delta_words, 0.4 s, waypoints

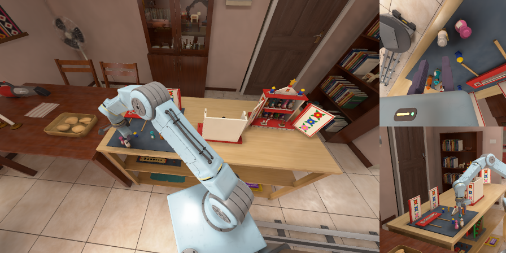R -376 592 448, -2 100 -4, -72 2 69, 29. Base. Head -19 49. Camera 710, 0 76 65, 100 0 0

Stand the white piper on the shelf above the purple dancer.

R left 37 down 22 near 10 ccw 7 tipleft 1 B500500500
